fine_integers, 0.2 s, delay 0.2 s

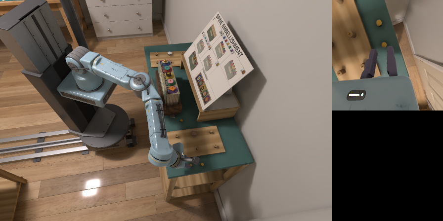R 745 -336 846, 61 19 -77, 30 -95 0, 24. Base. Camera 699 -619 1670, -13 54 -83, 96 29 4
74504,-33602,84571,-28286,-4357,-10178,2398,0,0,0

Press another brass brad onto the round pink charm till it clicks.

75482,-33317,83303,-28294,-4367,-10189,2398,-13,-10,5
